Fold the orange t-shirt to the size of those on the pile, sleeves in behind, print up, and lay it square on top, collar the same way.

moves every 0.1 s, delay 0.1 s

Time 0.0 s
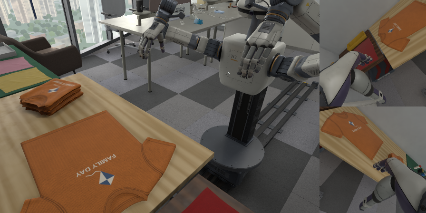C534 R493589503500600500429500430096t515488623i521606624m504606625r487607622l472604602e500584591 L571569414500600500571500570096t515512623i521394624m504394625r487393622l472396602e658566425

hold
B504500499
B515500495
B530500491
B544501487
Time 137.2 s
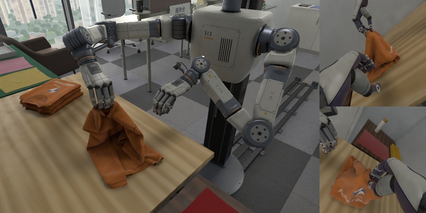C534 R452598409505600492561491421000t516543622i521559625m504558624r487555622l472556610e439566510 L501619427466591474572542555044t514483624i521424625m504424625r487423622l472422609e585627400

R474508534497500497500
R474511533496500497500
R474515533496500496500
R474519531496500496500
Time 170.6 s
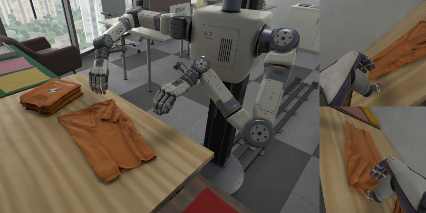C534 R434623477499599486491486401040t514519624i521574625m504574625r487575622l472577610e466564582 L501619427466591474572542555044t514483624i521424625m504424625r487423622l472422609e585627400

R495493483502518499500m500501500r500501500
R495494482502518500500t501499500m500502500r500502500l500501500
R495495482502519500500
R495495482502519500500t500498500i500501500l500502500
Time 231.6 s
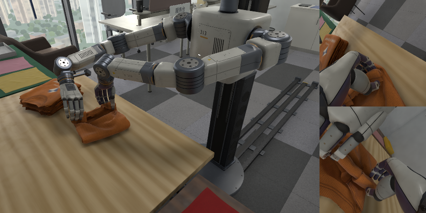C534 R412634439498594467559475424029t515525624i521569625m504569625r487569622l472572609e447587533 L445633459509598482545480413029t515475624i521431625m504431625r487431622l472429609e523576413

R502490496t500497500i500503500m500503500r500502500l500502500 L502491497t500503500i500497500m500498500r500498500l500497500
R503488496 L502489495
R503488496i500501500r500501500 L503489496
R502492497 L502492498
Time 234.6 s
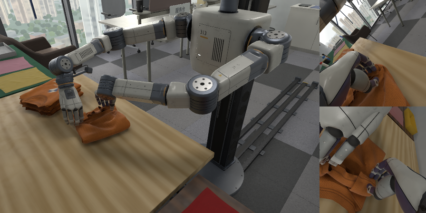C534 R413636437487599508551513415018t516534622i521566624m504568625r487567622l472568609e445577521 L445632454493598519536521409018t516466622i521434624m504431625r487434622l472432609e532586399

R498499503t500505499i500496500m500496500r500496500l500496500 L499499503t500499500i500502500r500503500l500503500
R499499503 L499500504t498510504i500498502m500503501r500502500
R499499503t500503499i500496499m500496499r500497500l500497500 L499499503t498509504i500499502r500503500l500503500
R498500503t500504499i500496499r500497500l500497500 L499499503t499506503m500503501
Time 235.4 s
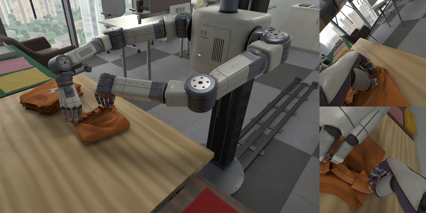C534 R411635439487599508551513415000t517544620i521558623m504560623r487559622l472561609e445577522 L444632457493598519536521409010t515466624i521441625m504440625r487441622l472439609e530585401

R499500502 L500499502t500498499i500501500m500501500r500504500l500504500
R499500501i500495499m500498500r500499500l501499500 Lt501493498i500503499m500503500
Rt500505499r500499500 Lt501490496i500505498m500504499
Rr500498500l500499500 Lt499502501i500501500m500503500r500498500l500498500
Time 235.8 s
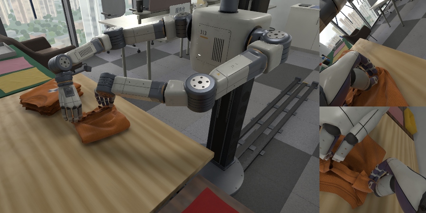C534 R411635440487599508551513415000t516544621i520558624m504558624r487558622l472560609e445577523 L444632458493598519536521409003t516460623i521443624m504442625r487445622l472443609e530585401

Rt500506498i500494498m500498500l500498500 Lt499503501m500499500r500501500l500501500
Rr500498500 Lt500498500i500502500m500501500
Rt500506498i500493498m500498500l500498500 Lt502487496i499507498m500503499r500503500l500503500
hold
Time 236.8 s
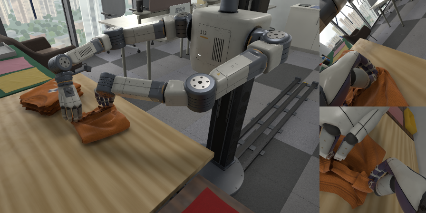C534 R411635440487599508551513415000t516544621i520558625m504556624r487554622l472556609e445577523 L444632458493598519536521409000t515454622i521446625m504447624r487449622l473447609e530585401

hold
R499500501r500499500l500499500 L499500501
R497498504498499499500 L497500504498500499500
R495496507495498498500 L496500507496500498500
R494496510494498497500 L495500509494500498500
R494497510493498497500 L494500510494501498500
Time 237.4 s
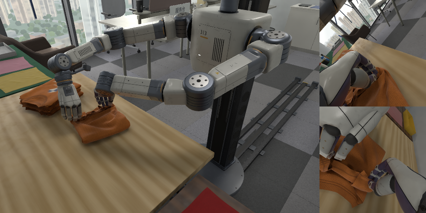C534 R410634441488599505552511415000t516544621i521558625m504556624r487553622l472555609e445577524 L443632459494598517536518409000t515454622i521445625m504447624r487449622l473447609e529584403

R495498509493497497500 L494500509494501498500
R495498509493497497500 L494500509494501497500e490487517
R495499509494497497500 L495500509493500498500
R495500509494498497500 L494500509493501498500
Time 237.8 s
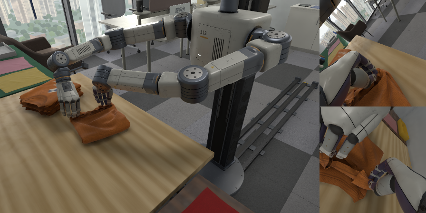C534 R408633444492600495555501417000t516544621i521558625m504556624r487553622l472555609e445579528 L441632462497600509535510407000t515454622i521445625m504447624r487449622l473447609e525581409

R494500508494498497500 L494501509494501498500
R494501508494497497500 L494501509494501497500
R494502508495497498500 L496501508494501498500
R496503507495497498500 L497501506495501498500
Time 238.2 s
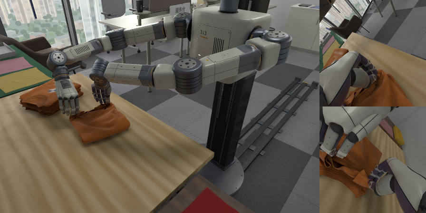C534 R406633447496599487558492419000t516544621i521558625m504556624r487553622l472555609e445581530 L439632465500600500535500406000t515454622i521445625m504447624r487449622l473447609e521577417

R497501504
R499501502 L499500501
hold
hold
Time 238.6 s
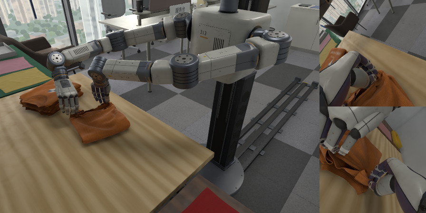C534 R405634449498598482560487421000t516544621i521558625m504556624r487553622l472555609e446583530 L438632467502600496534496406000t515454622i521445625m504447624r487449622l473447609e520576421

hold
R499501500498497501500i500493498
R498501500496494501500t500507498
R498501500494493502500t500503499i500495499m500499500r500502500l500502500
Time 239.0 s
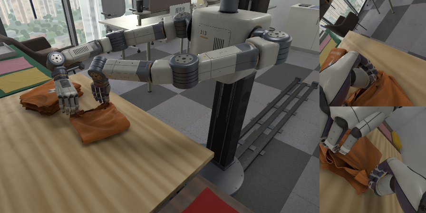C534 R405634449498598482561487422000t516544621i521558625m504556624r487553622l472555609e446583530 L438632467502600496534496406000t515454622i521445625m504447624r487449622l473447609e520576421

R498501501494493502500t499493502i499501500m500504501r500507500l500507500
R498501502495493502500t499487502i499505500m500506501r500509500l500509500
R498501501495493502500t499486502i500506500m500507501r500509500l500508500
R498502500494493502500t500488501i500507500m500507500r500507500l500507500
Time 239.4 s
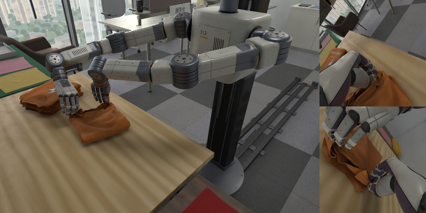C534 R404634449497596473569482430009t515536623i521560625m504560625r487560622l472562609e446584529 L438632467502600496534496406000t515454622i521445625m504447624r487449622l473447609e520576421

R498502500494493502500i500505500m500505500r500506500l500506500
R499502501495493502500t500495500i500505500m500505500r500505500l500506500
R499502502495493502500t500495500i500506500m500506500r500506500l500506500
R499503502495493502500t500495500
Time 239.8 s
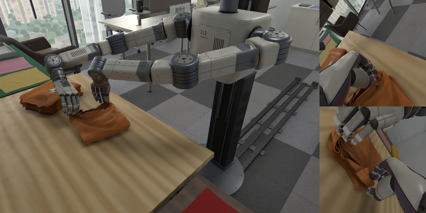C534 R403635449497594466576480439026t515527624i521567625m504567625r487568622l473570609e446585527 L438632467502600496534496406000t515454622i521445625m504447624r487449622l473447609e520576421

R499503501494494502500t500494500i500506500m500505500r500505500l500505500
R499503501494494502500m500504500r500504500l500504500
R499503501494493502500t500495500i500505500m500505500r500505500l500505500
R499504501495493502500
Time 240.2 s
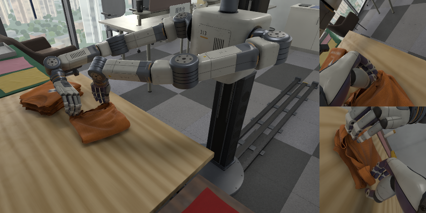C534 R403636449498591459581478446037t515521624i521573625m504573625r487573622l472575609e447587525 L438632467502600496534496406000t515454622i521445625m504447624r487449622l473447609e520576421

R500505501496494502500t500496500i500504500m500504500r500504500l500504500
R500505502497495501500
R500506502497495501500
R500506501498496501500
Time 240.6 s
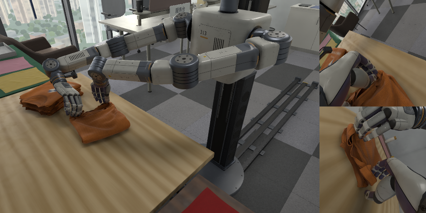C534 R403637450500588453586476455046t515516624i521578625m504578625r487578622l472580609e447587521 L438632467502600496534496406000t515454622i521445625m504447624r487449622l473447609e520576421

R500506500
hold
hold
hold
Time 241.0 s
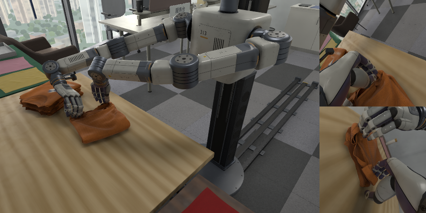C534 R403639450500588452588477458047t515516624i521578625m504578625r487578622l472580609e448588519 L438632467502600496534496406000t515454622i521445625m504447624r487449622l473447609e520576421

R500502500
R500504500t500501500r500497500l500497500
R501504499t501506500i500497500m500499500r500495500l500495500
Rt500504500i500496500m500496500r500496500l500496500
R502502499t500505500i500497500m500499500r500497500l500497500
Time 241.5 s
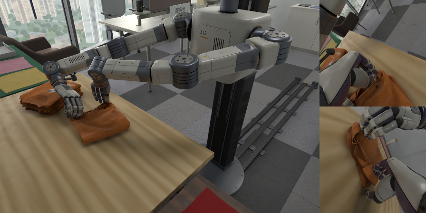C534 R403640450500588452588477458045t515518624i521578625m504578625r487576622l472578609e448588518 L438632467502600496534496406000t515454622i521445625m504447624r487449622l473447609e520576421

R502502499t501512498i500493499m500496499r500497500l500497500
R502502499t500502500i500496500m500496500r500498500l500498500
R502501499t500505499m500498500r500497500l500497500
R502502499t501513497i500492499m500495499r500497500l500497500
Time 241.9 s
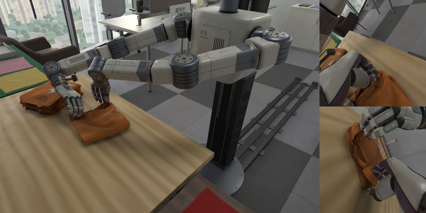C534 R404640449500588452588476458031t516527623i521573625m504574624r487572622l472574609e448589519 L438632467502600496534496406000t515454622i521445625m504447624r487449622l473447609e520576421

R502502499t502524492i500486497m500493498r500497500l500497500e499498504 Lt500504503i500503501m500502502r500504500l500504500
R502502499t502522493i500486497m500492498r500497500l500497500 Lt500503503
R502501499t501515495i500487497m500494499r500496500l500496500 Li500505500m500503501
Ri500489498m500495500r500495500l500495500 Lt500496500i500507498m500505499
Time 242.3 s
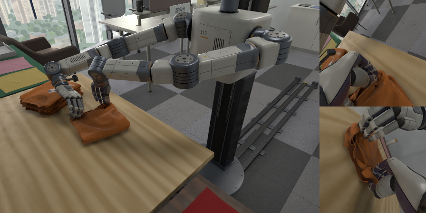C534 R405640449500588452588476458006t517545618i521565624m504566623r487568622l472570609e448588521 L438632467502600496534496406000t515458624i521446626m504449626r487453622l472451610e520576421

R501502500t501508498i500489498m500495500l500496500
R502502499t501509496i500488497m500495499r500496500l500496500 Lt501493498i499506498m500502499
R502502499t501511496i500488497m500494499r500496500l500496500 Lt502486495i499509497m501503498
R502501499t501512495i500487496r500496500l500496500 Lt502481492i498512495m501505497
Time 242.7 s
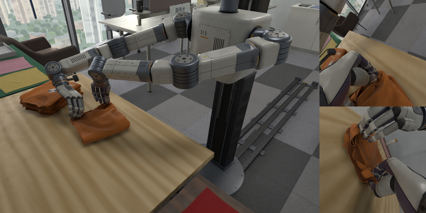C534 R406640448500588452588476458003t517545619i521563624m504563624r487564622l472566609e448588522 L438632467502600496534496406000t514458625i521448626m504451626r487453622l472451609e520576421

R502501499m500495499
R503501499t501513494i500487496m500494498r500498500l500498500
R503501499
R502501499t501514494i499487496r500499500l500499500
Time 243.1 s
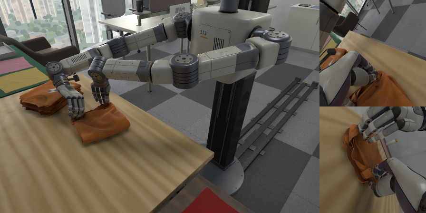C534 R407640448500588452587477458002t517545620i521562624m504562624r487560622l472562609e448589523 L438632467502600496534496406000t514455624i520448626m504451625r487453622l472451609e520576421

Ri499486496r500499500l500499500
Rm501494498r500499500l500499500
Rt501515493r500499500l500499500
Ri500486495r500498500l500499500
Rt501516493m500493498l500499500
Ri499485495l500499500
hold
Rt501517492r500499500l500499500
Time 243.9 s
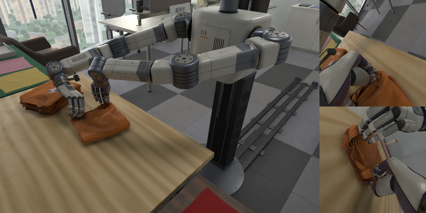C534 R407639448500588452587477458002t517544621i521562625m504560625r487557622l472559609e448589524 L438632467502600496534496406000t514455624i520448626m504451625r487453622l472451609e520576421

Ri500484494m500493497l500499500
hold
Rl500499500
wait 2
R501499499500501500500 L500496500
R501496499500502501500 L500493500t502489495i500510496m500503498r500498500l500498500
R501493499500503501500 L500491500t502500499i501500499m500496500r500492500l499493500
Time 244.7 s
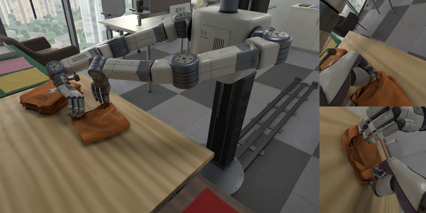C534 R407639448500588452587476457002t517544621i521561625m503560625r487556622l472557609e448589524 L438631467502600496534496406000t514455624i520448626m504451625r487453622l472451609e520576421

R500492499501504501500 L500492500t501506500i501497499m500494500r500492500l499490501
R500493499501505501500 L500493500t501512500i500489500m500488501r500489500l499488500
R501493500502507502500 L500494499t501507501i500496500m500494500r500494500l501494500
R501493500502508502500t501518492 L500495499t500510501i500492500m500492500r500491500l501493499
